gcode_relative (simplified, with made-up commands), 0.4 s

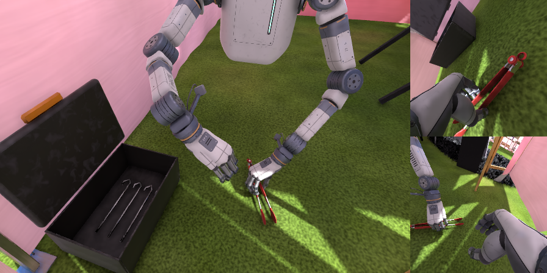R 489 -15 280, -23 7 -97, 26 96 1, 42, tips 15 19 124, 21 75 125, 4 75 125, -12 76 122, -27 78 109. L 344 114 27, 24 8 -97, -34 94 -1, 24, tips 16 -25 124, 21 -64 125, 4 -64 125, -13 -65 121, -28 -61 109. Camera 905 53 760, -72 -19 -67, -26 96 1

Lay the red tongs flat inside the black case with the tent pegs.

T1 G91 G1 X0.0 Y0.0 Z0.0 A0.0 B0.0 C0.0 S42.0
T2 G91 G1 X0.4 Y0.6 Z25.8 A0.0 B0.0 C0.0 S9.2
